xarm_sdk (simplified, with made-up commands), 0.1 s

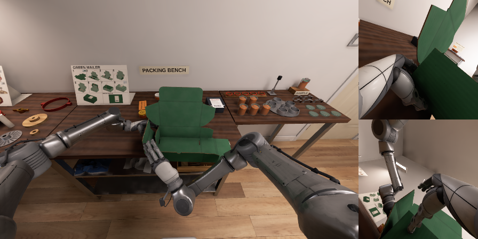R 484 104 890, 92 38 -10, -5 37 93, 104, tips 9 -9 133, 25 112 135, 6 113 136, -12 114 131. L 636 120 834, -51 -74 -44, -83 55 4, 91, tips 10 3 134, 25 -104 135, 6 -105 136, -11 -105 131. Base. Camera 140 -1 1385, 75 -2 -66, -3 -100 0
right.set_servo_cartesian([483.6, 103.5, 890.3, 96.1, 20.9, 114.4])
right.set_gripper_position(850)
right.move_thumb(9.0, -8.7, 132.9)
right.move_index(24.8, 112.4, 134.7)
right.move_middle(6.1, 113.0, 135.6)
right.move_ring(-11.7, 113.6, 131.3)
left.set_servo_cartesian([636.3, 120.4, 833.5, 174.7, -64.0, -118.9])
left.set_gripper_position(748)
left.move_thumb(9.8, 2.9, 133.7)
left.move_index(24.6, -104.4, 135.2)
left.move_middle(6.2, -104.7, 135.6)
left.move_ring(-11.1, -105.4, 131.4)
base.move(0.0, 0.0, 0.0)

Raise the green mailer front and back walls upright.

right.set_servo_cartesian([483.8, 103.8, 890.6, 95.9, 20.9, 114.7])
right.set_gripper_position(847)
right.move_thumb(8.9, -7.9, 133.3)
right.move_index(24.7, 111.9, 134.7)
right.move_middle(6.2, 113.1, 135.6)
right.move_ring(-11.3, 113.3, 131.4)
left.set_servo_cartesian([635.5, 119.9, 833.3, 174.8, -64.0, -119.2])
left.set_gripper_position(728)
left.move_thumb(10.3, 2.5, 134.4)
left.move_index(25.4, -100.1, 135.8)
left.move_middle(6.3, -104.5, 135.6)
left.move_ring(-11.2, -105.6, 131.4)
